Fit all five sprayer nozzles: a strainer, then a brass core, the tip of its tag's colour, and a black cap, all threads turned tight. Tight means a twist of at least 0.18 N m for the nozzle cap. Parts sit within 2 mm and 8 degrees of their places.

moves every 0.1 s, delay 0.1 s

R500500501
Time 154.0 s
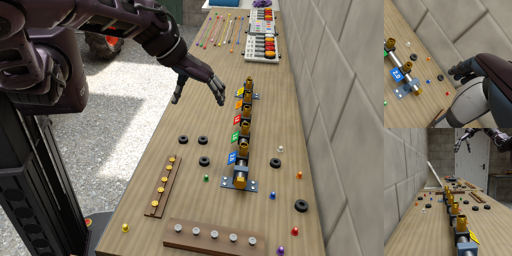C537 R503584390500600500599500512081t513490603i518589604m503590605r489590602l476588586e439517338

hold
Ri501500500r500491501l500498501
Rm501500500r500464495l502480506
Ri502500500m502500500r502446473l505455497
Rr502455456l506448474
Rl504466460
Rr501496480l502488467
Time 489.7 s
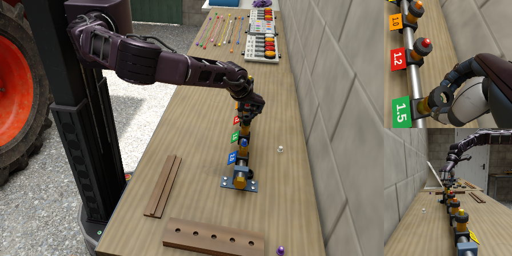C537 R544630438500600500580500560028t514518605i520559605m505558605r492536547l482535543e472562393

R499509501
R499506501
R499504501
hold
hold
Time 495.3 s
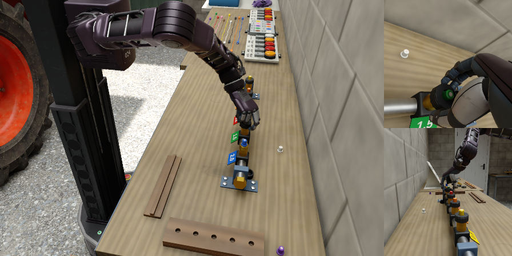C537 R544635438499600500574501432039t513513605i521565605m505565605r492533552l482533547e489553413

R500498500500443499500
R499499501500448499500r500500501l500500501e475513474
R499499501501453500500r500500501l500500501
R500500500501462500500t500505500i500495500m500495500
R502498500501477499500
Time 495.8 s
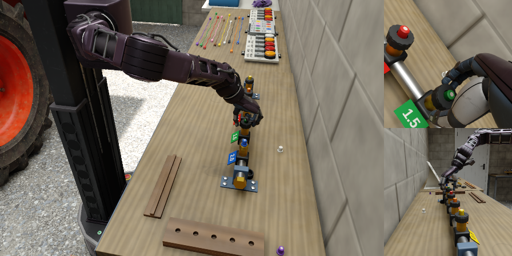C537 R544635439499600499598501519039t513513604i520565605m505565605r492533554l482533549e475562395

R501499501500490499500t500505500i500495500e497500498
R499500501500497499500t500504500i500494500m500495500
R498500501500504500500t500499500i500495500m500495500
R498500501500518501500t500501500i500499500m500499500
R499500501500531501500t500506499i499497499m500498499r500501500
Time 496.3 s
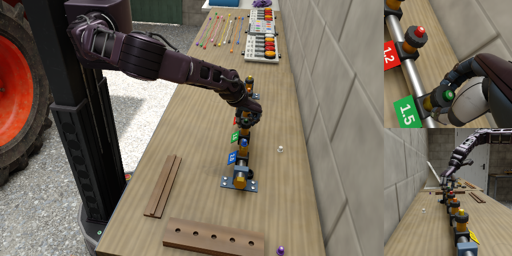C537 R544635438500600500592500538030t513518605i520559606m505560606r492533555l482533549e474561395

R499500500499541500500t500511498i499495498m500495498r500500498l501500498
R499500500499550499500t501512497i499494498
R500499500499556499500m500494498r500500497e524505522
R500499501500560500500t500510498i499493499l501500498e531495532
R499500501500561500500r500500498e536482545
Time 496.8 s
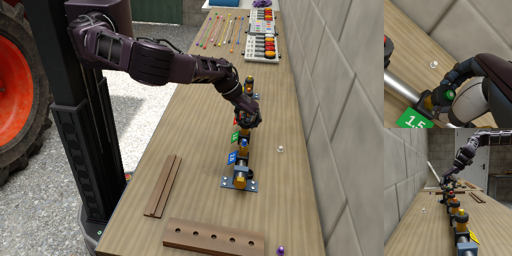C537 R544635439500600500595501468028t513520604i520559605m505560605r492533553l483533548e480565399

R499500501499561500500r500500498l500500498e536473555
R498499500498561500500e532472561
R498499500499561500500r499500498l500500498e526480560
R499499500499553500500t500507499i499496499m500496499r500500499l500500499e519488553
R499499501500530500500t500502500i500499500m500499500r500500501l500500501
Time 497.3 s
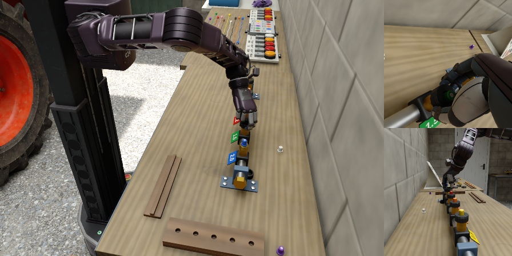C537 R545635438500600500520500402028t513519604i521558605m506559605r492533550l482533545e496555425

R498499501500509500500t500499500i500502500m500502500
Rt501497500i500504500m500504500
R498499501500498500500t500496500i500505500m500505500
hold
Ri500503500m500502500
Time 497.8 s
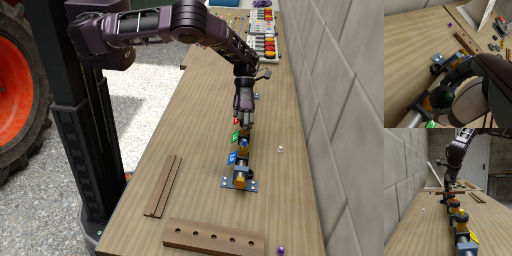C537 R544635438500600500494500400035t513516605i521562605m506563605r492533551l482533546e498554432

R500500501r500500502l500500501
Ri499501500r500501503l500500502
R499499501500494500500l500500503e499494501
R499499501500476500500r500500502
R499499501500458500500r499500502
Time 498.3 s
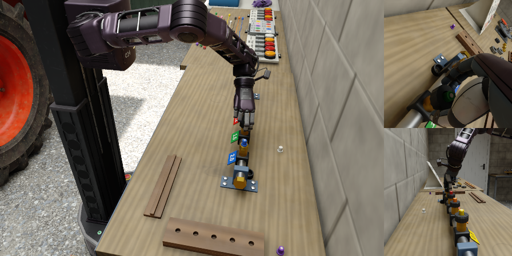C537 R545635438500600500500500400039t513514605i520565605m506565605r492534554l482533548e498553432

R498500501500448500500l500500501e484490467
R498500501500446500500e478505450
R499499502501447500500e473522440
R500499501501447500500e468532439
R500499500501447499500e465533446
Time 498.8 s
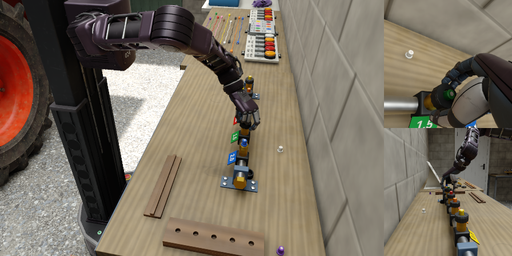C537 R544635439499600500578501437039t513514605i520565605m506565605r491534555l482533550e490553414

R500499500500447499500e467523458
R499499500500447499500e472515470
R499500501500449500500
R499500501501457500500
R501499500501465500500
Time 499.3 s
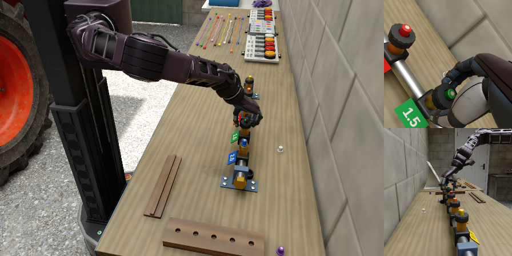C537 R544635439499600499598501521039t513514605i520565605m506565605r491534555l482533550e475562396

R501499500500469499500t500503500i500497500m500497500e497503497
R501499500500477499500t500505500i500495500m500495500
R499500500500487500500t500505500i500495500m500495500
R499499501500495500500t500505500i500495500m500495500
R499500502500498500500t500505500i500499500m500495500
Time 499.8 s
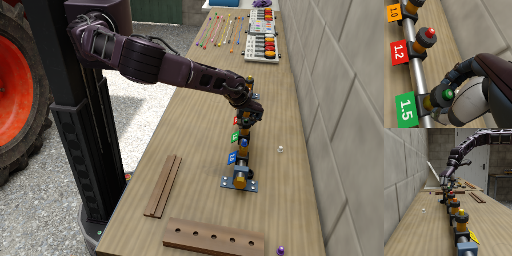C537 R545635438500600500582500557031t513518605i520561606m506561605r491534555l482533550e474563395

R499500502500507500500t500502499i500498499m500499499e498503498
R498500501500520501500t500507498i500497499m500498499r500500499l501500499e497505497
R498500502500530500500t501511497i499494499m500496498r500500497l501500498e494513494
R499500501499537500500t502512497m499494498e497519496
R500499501499546500500t503511498i499493499m499493498l501500498
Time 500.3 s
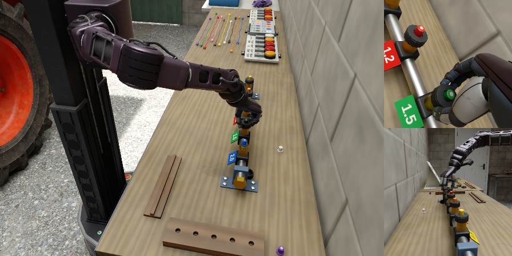C537 R544635438499600500595501532028t511520604i520560605m506561605r491534554l482533549e473565393

R500499501500553500500r500500498l501500498
R500499501500555499500r500500498e522503519
R499500501500556499500r500500498l500500498e530488529
R499500502499555500500e537474542
R499500502499555501500r500500498l500500498e537469550
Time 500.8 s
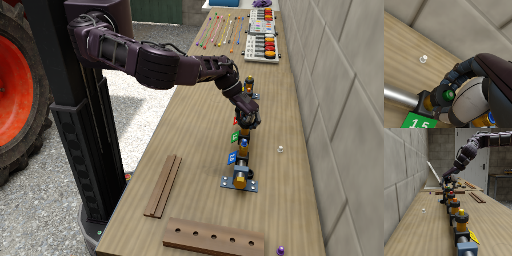C537 R544635438500600501584501446027t513520604i520560605m505559605r492534551l482533546e481569400

R499499501499556501500e533469555
R499499500499557500500e528471558
R499499500499556500500r500501498l500501499e523477559
R500499501499546500500t501506499i499496499m500497499r500500499e515486548
R500499501t500501500i500499500m500501500r500500501l500500501
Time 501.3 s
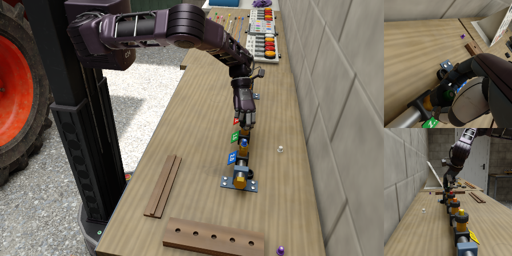C537 R544635438500600500505500400027t513519604i520559605m505559605r492534549l482534544e497555426

R499499500500495500500t500498500i500502500m500502500l500499501
R499499500500467500500t500496500i500504500m500504500r500500501e492485487
R499499500500449500500t500496500i500505500m500505500
R498500501500442500500m500503500e480495457
R498500502501441500500e473514439
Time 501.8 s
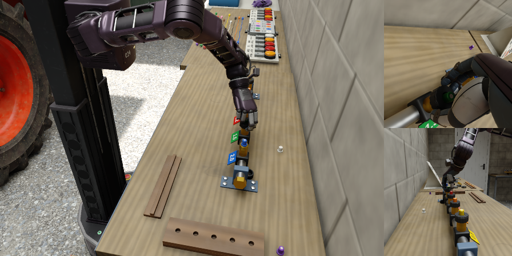C537 R545635438500600499540500408037t513515605i520564605m505564605r492534550l482533545e496549428

R499500502501441500500t500499500i500501500r500500502l501500501e468527435
R499499501501441500500m500501500l501499502e463533439
R499499501500441499500l500500504e463529450
R500499500500444499500r500500502l500500503e469521464
R500499501500450499500
